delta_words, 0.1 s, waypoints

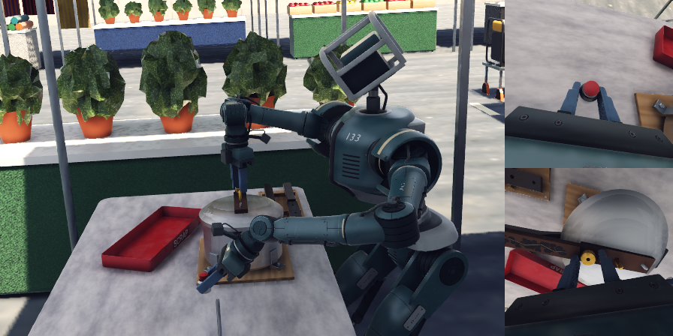R -67 591 1736, 0 100 1, 47 1 -88, 34. L -151 713 1386, -74 67 7, 9 0 100, 31. Base. Camera 793, -1 30 96, 100 5 0

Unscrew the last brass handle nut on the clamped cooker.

R down 1 cw 40 L right 0 close 31 B500500500
